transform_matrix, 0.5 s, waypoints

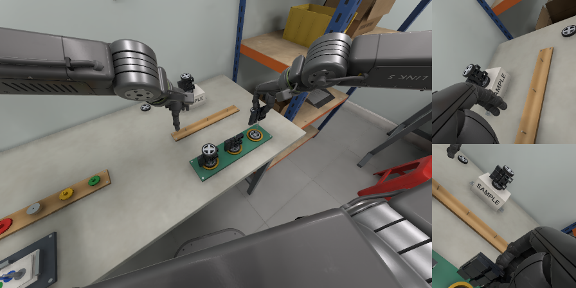R 435 -243 927, 1 0 -100, 95 30 1, 7, tips 13 27 104, 20 46 105, 6 48 105, -8 35 48, -18 35 43. L 462 -1 933, 0 0 -100, -94 35 0, 74, tips 12 4 104, 20 -82 105, 6 -83 106, -9 -34 55, -18 -33 50. Base. Camera 125 -20 1223, 59 -15 -80, -25 -97 0
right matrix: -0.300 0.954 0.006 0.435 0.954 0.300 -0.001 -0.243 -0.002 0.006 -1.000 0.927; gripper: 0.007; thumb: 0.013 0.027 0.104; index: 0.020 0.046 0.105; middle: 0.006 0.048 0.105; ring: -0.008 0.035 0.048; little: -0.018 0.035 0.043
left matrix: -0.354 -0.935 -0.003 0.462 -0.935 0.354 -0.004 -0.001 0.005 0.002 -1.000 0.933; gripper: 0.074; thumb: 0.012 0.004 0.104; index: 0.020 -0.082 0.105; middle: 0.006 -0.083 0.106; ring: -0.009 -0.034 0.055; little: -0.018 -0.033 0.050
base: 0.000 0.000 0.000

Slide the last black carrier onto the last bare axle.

right matrix: -0.300 0.954 0.001 0.432 0.954 0.300 -0.004 -0.244 -0.004 0.000 -1.000 0.926; gripper: 0.000; thumb: 0.015 0.044 0.097; index: 0.018 0.038 0.101; middle: 0.005 0.040 0.101; ring: -0.008 0.036 0.047; little: -0.018 0.035 0.042
left matrix: -0.357 -0.934 -0.002 0.463 -0.934 0.357 -0.003 -0.001 0.003 0.000 -1.000 0.933; middle: 0.006 -0.083 0.105; ring: -0.008 -0.034 0.055; little: -0.018 -0.033 0.049
